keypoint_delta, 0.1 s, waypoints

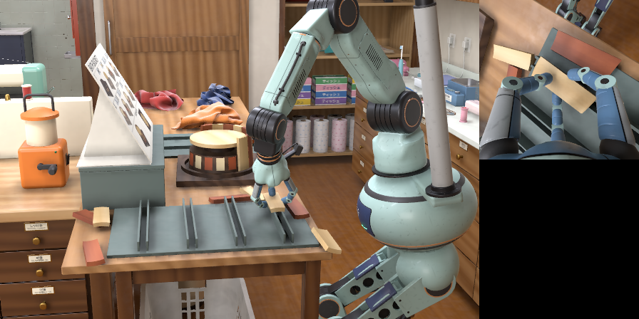R 87 586 1531, 10 89 45, 15 44 -89, 33, tips 0 -20 144, 24 10 145, -25 9 145. Base. Camera 633, 0 30 95, 100 0 0

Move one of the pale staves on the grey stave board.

R500500501502506486498494511t500499500i490498497m510498496 B500500500
